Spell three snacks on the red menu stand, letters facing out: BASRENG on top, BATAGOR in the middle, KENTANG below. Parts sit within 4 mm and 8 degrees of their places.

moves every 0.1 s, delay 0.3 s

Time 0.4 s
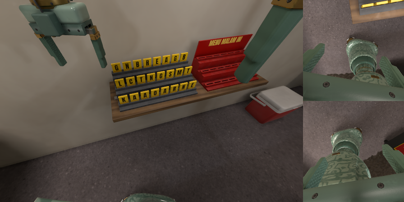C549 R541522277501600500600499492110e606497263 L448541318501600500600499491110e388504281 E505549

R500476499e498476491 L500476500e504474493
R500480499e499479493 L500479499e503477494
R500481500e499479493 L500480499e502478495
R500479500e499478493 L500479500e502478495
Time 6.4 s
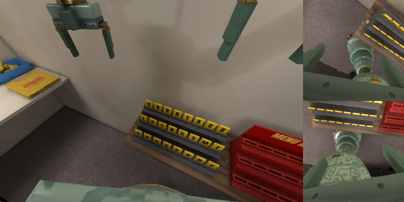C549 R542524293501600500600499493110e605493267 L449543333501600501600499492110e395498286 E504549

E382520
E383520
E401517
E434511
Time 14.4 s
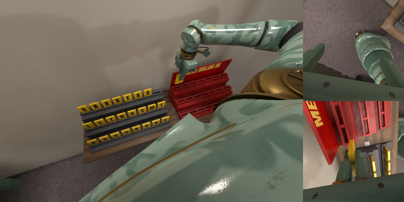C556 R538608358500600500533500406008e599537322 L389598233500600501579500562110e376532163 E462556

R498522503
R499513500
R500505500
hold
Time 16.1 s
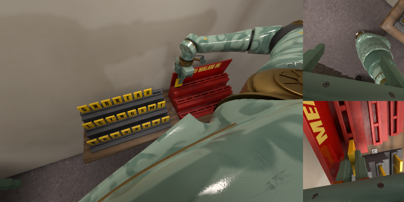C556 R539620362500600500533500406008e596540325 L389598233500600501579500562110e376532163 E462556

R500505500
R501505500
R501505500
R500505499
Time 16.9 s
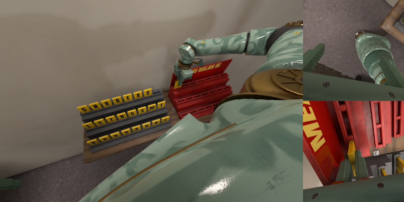C556 R539625363501600500533500406008e594541326 L389598233500600501579500562110e376532163 E462556

hold
hold
hold
R500500500
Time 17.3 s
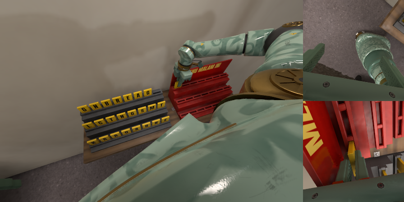C556 R539627363500600500534500406008e594541327 L389598233500600501579500562110e376532163 E462556

hold
hold
hold
R500500500500500500515
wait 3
R501496500
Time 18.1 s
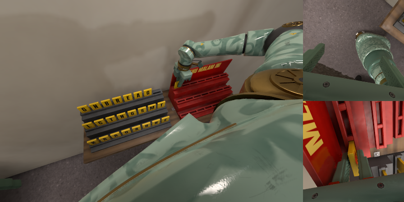C556 R539627363501600500534500406023e594541327 L389598233500600501579500562110e376532163 E462556

R501489500
R499480499
R497470499
R492466497
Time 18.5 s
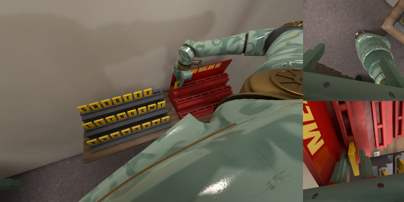C556 R539626363501600500533500406023e594541327 L389598233500600501579500562110e376532163 E462556

R479471492
R465480488
R456489486
R452496484
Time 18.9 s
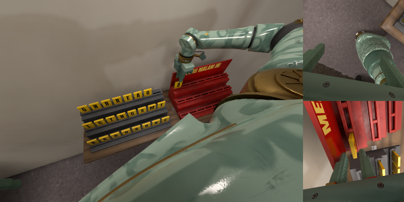C556 R534612361500600501533501406023e595539326 L389598233500600501579500562110e376532163 E462556

R451498484
R451499483
R451499483e459502519
R451499483
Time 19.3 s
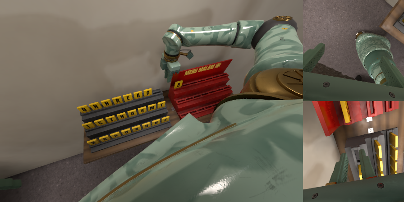C556 R513609355501600501533501406023e582541335 L389598233500600501579500562110e376532163 E462556

R451500484
R453505484
R460513486
R471522490
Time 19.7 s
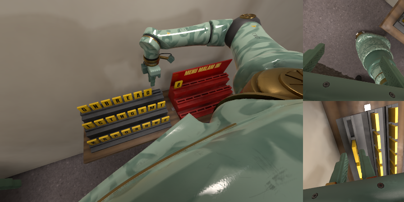C556 R491609348501600501533501406023e563542343 L389598233500600501579500562110e376532163 E462556

R485531495
R496533499
R500527500
R501517500
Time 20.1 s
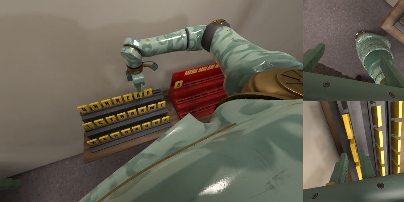C556 R478618344501600501533501406023e549548344 L389598233500600501579500562110e376532163 E462556

hold
hold
hold
hold
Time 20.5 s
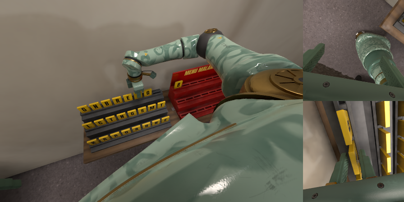C556 R478626343500600501533501406023e548553343 L389598233500600501579500562110e376532163 E462556

R500500500500500500477
hold
hold
hold
R501499500
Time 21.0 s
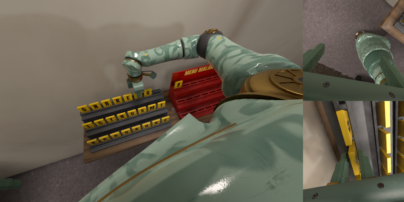C556 R478626344500600501533501406008e548553343 L389598233500600501579500562110e376532163 E462556

R501497499
R500492499
R500486500
R501478499
R502467497
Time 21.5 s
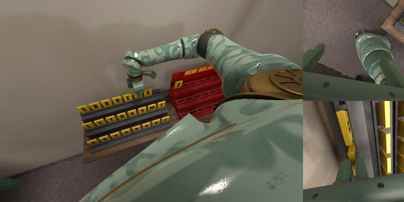C556 R478625343500600501534501406008e549552343 L389598233500600501579500562110e376532163 E462556

R504463494
R509467490
R519475491
R533485500
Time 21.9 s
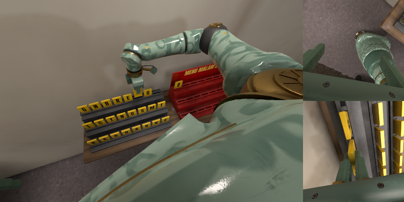C556 R479614343500600502533501406008e551545344 L389598233500600501579500562110e376532163 E462556

R544492509
R550497514
R552499516
R551500517
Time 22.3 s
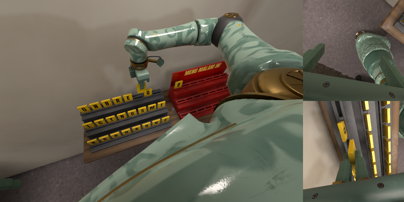C556 R489605341500600501533501406008e565541342 L389598233500600501579499562110e376532163 E462556

R551500517
R552500517
R552500517
R552500517
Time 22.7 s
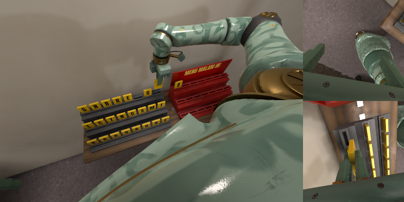C556 R512604348500600501533501406008e585539333 L389598233500600501579500562110e376532163 E462556

R551501518
R550502518
R544504518
R532510520
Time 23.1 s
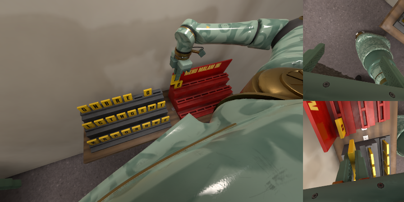C556 R535604356500600500533500406008e600537321 L389598233500600501579500562110e376532163 E462556

R518518519
R506528515
R499532510
R498526505
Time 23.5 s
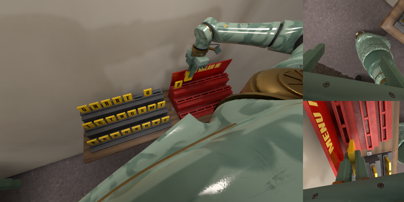C556 R552608364500600500533500406008e604536317 L389598233500600501579500562110e376532163 E462556

R499517501
R499507499
R499501499
hold
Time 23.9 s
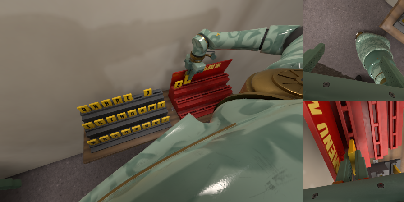C556 R553619368501600500533499406008e601538320 L389598233500600501579500562110e376532163 E462556

hold
R500503500
R500506500
R500509499501500500500
R501510499
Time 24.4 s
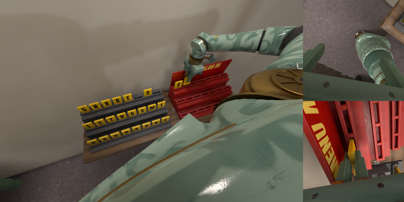C556 R552621368501600500533500406008e600538321 L389598233500600501579500562110e376532163 E462556

R501508500
R500505500
R499503500
hold
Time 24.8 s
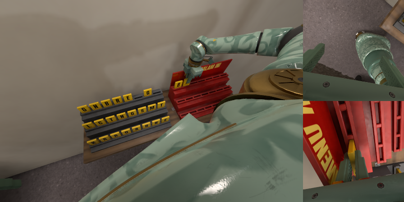C556 R553626367501600501533501406008e600539322 L389598233500600501579500562110e376532163 E462556

hold
hold
R500500500
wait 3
R500500500500500500515
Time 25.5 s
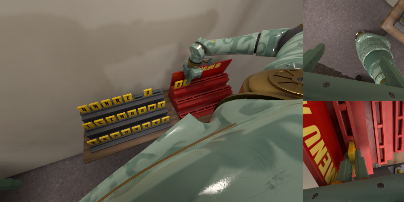C556 R552626368501600501533501406008e599539322 L389598233500600501579500562110e376532163 E462556

hold
hold
hold
R500496500
R500488500
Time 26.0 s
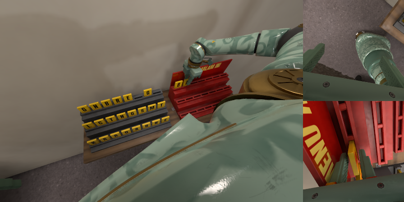C556 R552626368501600501533501406023e599539322 L389598233500600501579500562110e376532163 E462556

R500478499
R498468497
R491467494
R478476486
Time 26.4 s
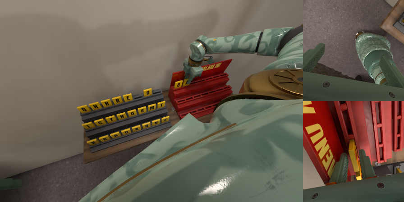C556 R552621367501600501533501406023e601538320 L389598233500600501579500562110e376532163 E462556

R467488479
R459499475
R455505472
R454508471
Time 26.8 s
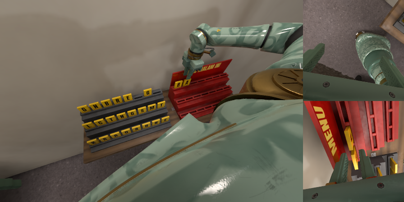C556 R543611362500600501533501406023e601537321 L389598233500600501579500562110e376532163 E462556

R454508471499500500500
R455508471e469509522
R455509472e464509522
R454508472
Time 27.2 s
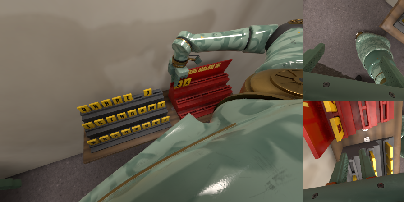C556 R523614350501600501533501406023e590541330 L389598233500600501579500562110e376532163 E462556

R455508471
R455509471
R457512472
R461519475
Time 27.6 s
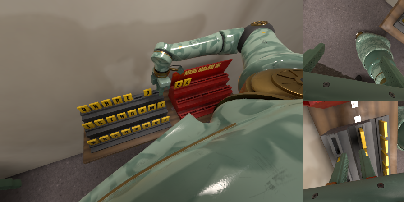C556 R503618337501600501533501406023e573546339 L389598233500600501579500562110e376532163 E462556

R469527481
R483535489
R495536496
R500528500
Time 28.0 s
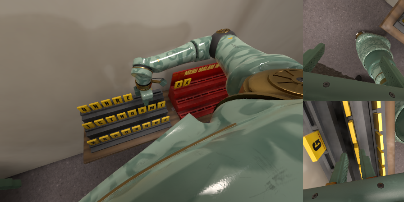C556 R486626327501600501533501406023e554554342 L389598233500600501579500562110e376532163 E462556

R501518501
hold
R500501500
R500499500500500500500
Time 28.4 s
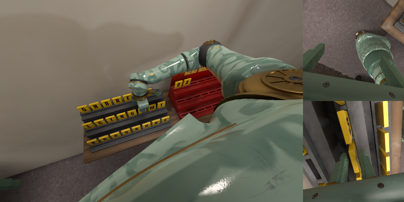C556 R484639326500600501534501406023e551561341 L389598233500600501579500562110e376532163 E462556

hold
R501500500500500500477
hold
hold
hold
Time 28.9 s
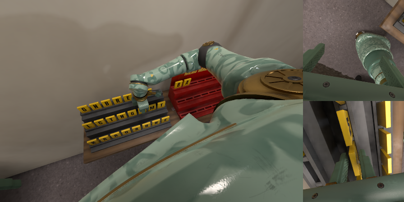C556 R484639326500600501534501406022e551561340 L389598233500600501579500562110e376532163 E462556

R500499500
R500497499
R500493499
R501487499
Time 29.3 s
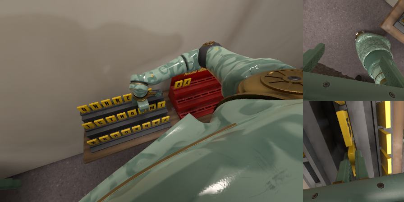C556 R484639326501600501534501406008e551561340 L389598233500600501579500562110e376532163 E462556

R501480499
R501470498
R503464495
R507466491
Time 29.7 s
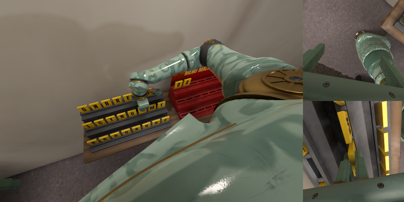C556 R484634325500600501534501406008e552559341 L389598233500600501579500562110e376532163 E462556

R514471492
R525479502
R536486513
R542490521
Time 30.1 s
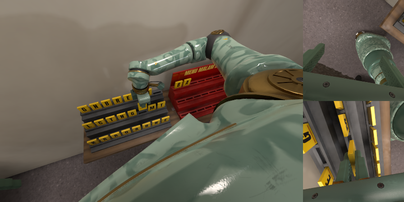C556 R487619323500600501533501406008e556551343 L389598233500600501579500562110e376532163 E462556

R544492524
R545493526
R545493526
R545493526
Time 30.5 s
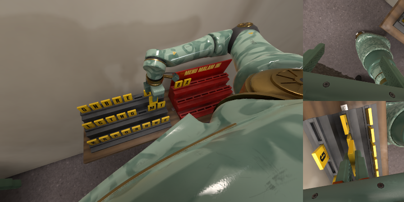C556 R505614330500600501533501406008e576545338 L389598233500600501579500562110e376532163 E462556

R545493526
R545493526
R545493525
R545493525
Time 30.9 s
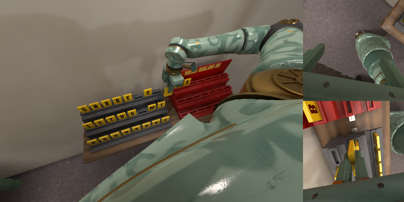C556 R525611342500600500533500406008e594540327 L389598233500600501579500562110e376532163 E462556

R545493526
R545493526
R544494525
R543495526501500500500e511499487
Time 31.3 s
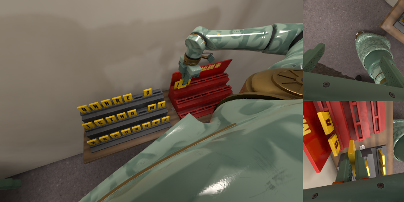C556 R545608353500600500533500406008e605536316 L389598233500600501579500562110e376532163 E462556

R537499526
R525507525
R513517521
R502527516
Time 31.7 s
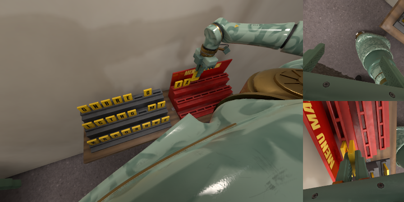C556 R563607365500600500533500406008e609535310 L389598233500600501579500562110e376532163 E462556

R498531510
R498526504
R499516500
R499507499
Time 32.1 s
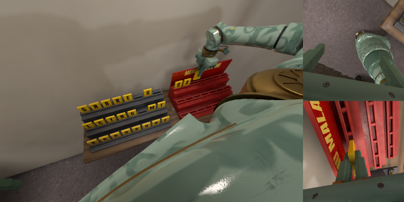C556 R567617372501600500533500406008e605536316 L389598233500600501579500562110e376532163 E462556

hold
hold
hold
R500503500
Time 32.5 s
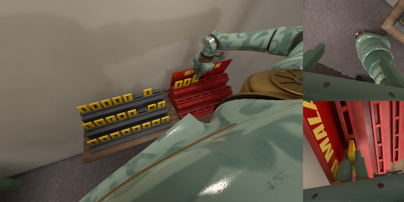C556 R566622372501600501533500406008e604537317 L389598233500600501579500562110e376532163 E462556

R500507499500500499500
R500510499
R500510500
R500508500
R500505500
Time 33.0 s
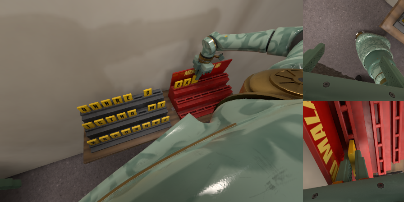C556 R566624372502600500533500406008e603538318 L389598233500600501579500562110e376532163 E462556

R500502500
hold
hold
R500501500500500500515
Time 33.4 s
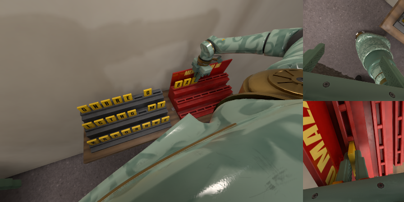C556 R566627372502600500533500406008e602538319 L389598233500600501579500562110e376532163 E462556

hold
hold
hold
R500494499
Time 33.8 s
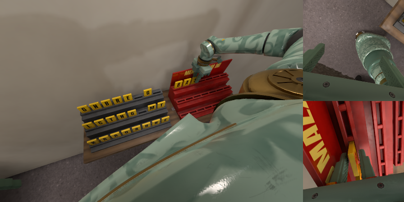C556 R566627372502600500533500406023e602538319 L389598233500600501579500562110e376532163 E462556

R500486499
R499476499
R498467498
R491469492
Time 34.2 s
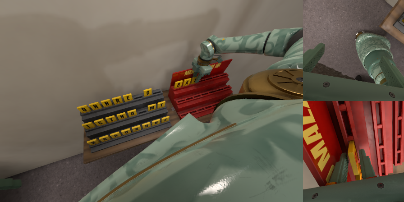C556 R566624372502600501533500406023e603538318 L389598233500600501579500562110e376532163 E462556

R480480482
R470493474
R463504469
R460510467
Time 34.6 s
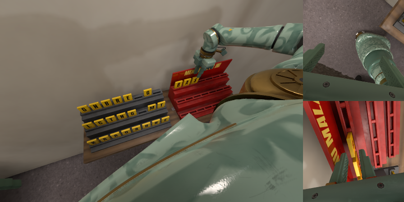C556 R562613368501600501533500406023e606535315 L389598233500600501579500562110e376532163 E462556

R460513466
R460513466
R461513465
R461513465
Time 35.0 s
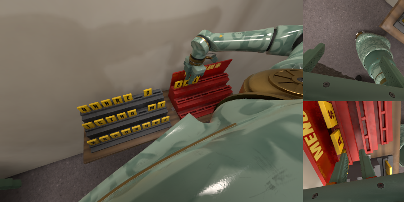C556 R545616354502600501533501406023e603537318 L389598233500600501579500562110e376532163 E462556

R461512466e475510522
R460512466
R460512467
R461513465
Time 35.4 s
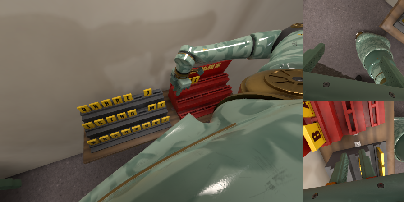C556 R527622339501600501533501406023e594542327 L389598233500600501579500562110e376532163 E462556

R461513465
R461513466
R461513466499500501500
R464518468e452522508
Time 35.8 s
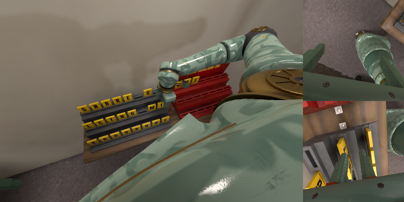C556 R509628324501600501533501406023e576550337 L389598233500600501579500562110e376532163 E462556

R468524472
R476531479
R488537490
R497535497
